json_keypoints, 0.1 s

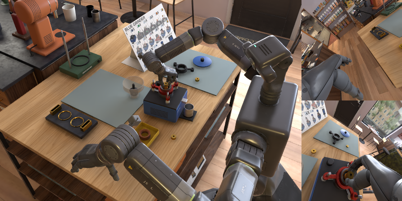R 491 -213 182, 0 0 -100, -40 -92 0, 20, tips 17 27 125, 24 63 125, 6 62 125, -10 43 56, -22 41 51. L 399 487 408, 0 0 -100, -100 0 0, 96, tips 15 12 123, 21 -106 124, 4 -106 125, -13 -107 122, -28 -104 102. Base. Camera 27 858 1142, 34 -65 -68, -90 -44 -2
{"right": {"points": [491.2, -213.2, 302.0, 499.0, -194.9, 181.9, 483.0, -231.8, 182.0], "thumb": [17.1, 27.2, 124.9], "index": [23.9, 62.8, 125.4], "middle": [6.3, 62.0, 125.2], "ring": [-10.0, 43.1, 55.7], "little": [-21.8, 41.4, 50.8]}, "left": {"points": [399.0, 487.0, 528.0, 341.1, 487.1, 407.9, 457.1, 487.0, 408.0], "thumb": [15.0, 12.0, 123.1], "index": [21.1, -105.6, 124.2], "middle": [4.0, -106.2, 125.3], "ring": [-12.6, -106.9, 121.5], "little": [-28.2, -104.4, 102.2]}, "base": [0.0, 0.0, 0.000]}

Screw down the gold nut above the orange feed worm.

{"right": {"points": [490.3, -212.8, 302.1, 488.0, -191.1, 182.1, 492.2, -235.1, 182.2], "thumb": [16.1, 25.2, 124.9], "index": [23.9, 65.8, 125.4], "middle": [6.3, 65.0, 125.2], "ring": [-10.3, 42.5, 56.0], "little": [-21.4, 41.5, 50.8]}, "left": {"points": [398.5, 487.1, 528.2, 340.7, 487.2, 408.1, 456.7, 487.1, 408.3]}}
